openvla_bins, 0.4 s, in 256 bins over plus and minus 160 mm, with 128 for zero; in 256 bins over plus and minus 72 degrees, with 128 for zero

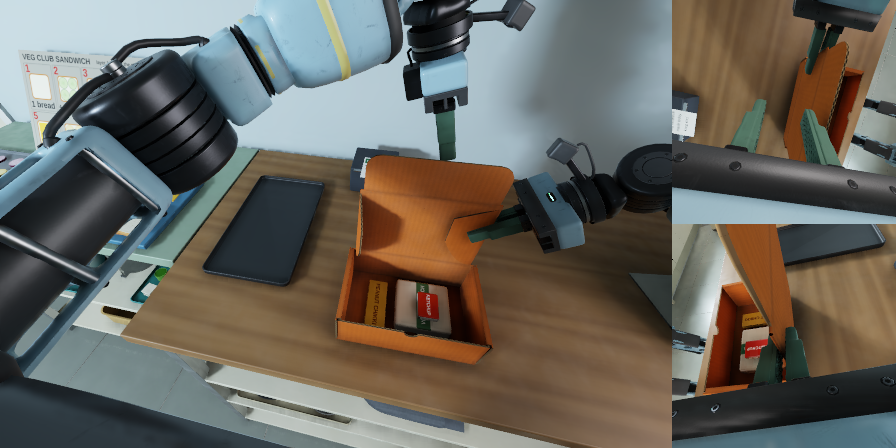R 226 12 455, -82 32 48, 12 -71 69, 6. L 160 -119 411, 30 71 63, -19 70 -69, 40. Base. Camera 493, 0 -70 -71

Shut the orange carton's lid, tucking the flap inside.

128 128 128 128 128 128 0 124 153 108 128 128 128 111 128 128 128
